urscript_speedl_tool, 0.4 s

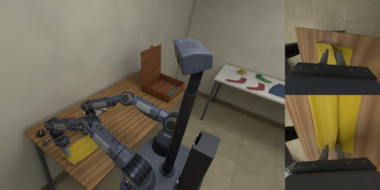R -227 978 922, 41 86 -29, -70 50 51, 26. L -380 978 713, 41 87 -29, -70 50 51, 26. Base. Camera 1006, 6 55 83, 99 -11 0

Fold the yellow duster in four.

speedl(in_tool([0.000, -0.015, -0.101, -0.28, 0.01, -0.01]), a=5) # right
rq_move(154) # right
speedl(in_tool([-0.001, -0.016, -0.101, -0.27, 0.01, -0.01]), a=5) # left
rq_move(149) # left
set_base([0.000, 0.000, 0.000])
